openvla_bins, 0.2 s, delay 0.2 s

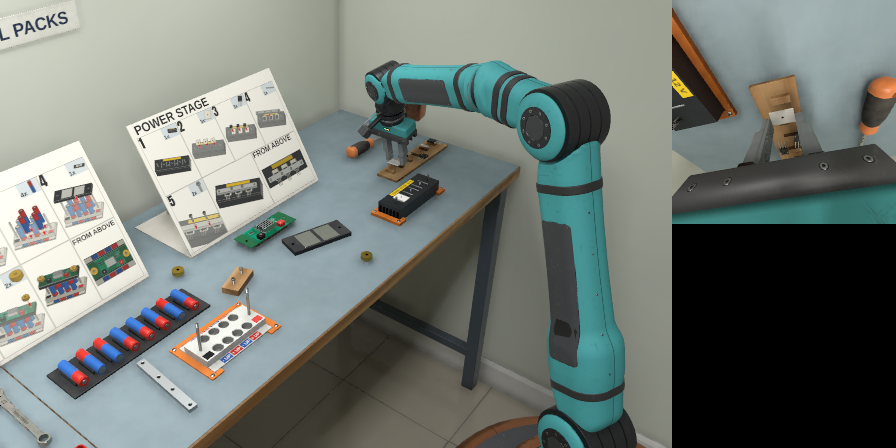R 154 -170 1727, 16 70 69, -78 -34 52, 32. Camera 850, -1 -84 -55

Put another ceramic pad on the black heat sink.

132 123 94 128 128 128 64
